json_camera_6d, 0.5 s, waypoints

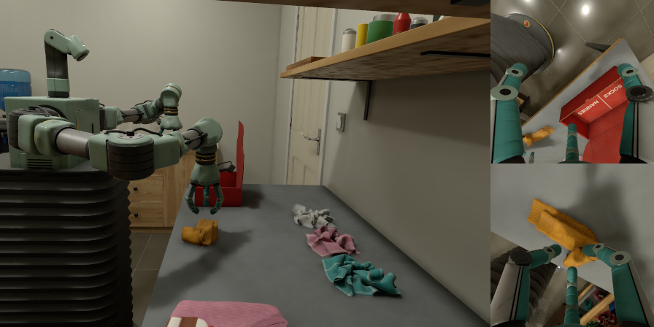R -124 136 1033, -5 94 34, 4 34 -94, 40, tips 0 -28 146, 24 14 147, -24 14 147. L -326 -62 1467, -4 98 20, 17 -19 97, 142, tips 0 82 147, 71 -41 147, -71 -41 147. Base. Camera 443, 4 -98 -20
{"right": {"position": [-0.124, 0.136, 1.033], "rotation": [0.998, 0.031, 0.057, 0.044, 0.337, -0.940], "gripper": 0.040, "thumb": [0.000, -0.028, 0.146], "index": [0.024, 0.014, 0.147], "middle": [-0.024, 0.014, 0.147]}, "left": {"position": [-0.326, -0.062, 1.467], "rotation": [-0.984, -0.077, 0.162, 0.174, -0.188, 0.967], "gripper": 0.142, "thumb": [0.000, 0.082, 0.147], "index": [0.071, -0.041, 0.147], "middle": [-0.071, -0.041, 0.147]}, "base": [0.000, 0.000, 0.000]}

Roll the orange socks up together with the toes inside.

{"right": {"position": [-0.154, 0.164, 0.975], "rotation": [0.921, 0.120, -0.370, -0.373, 0.545, -0.751], "gripper": 0.040, "thumb": [0.000, -0.028, 0.146], "index": [0.024, 0.014, 0.147], "middle": [-0.024, 0.014, 0.146]}, "left": {"position": [-0.326, -0.063, 1.467], "rotation": [-0.984, -0.077, 0.162, 0.174, -0.189, 0.966], "gripper": 0.142, "thumb": [0.000, 0.082, 0.147], "index": [0.071, -0.041, 0.147], "middle": [-0.071, -0.041, 0.147]}, "base": [0.000, 0.000, 0.000]}
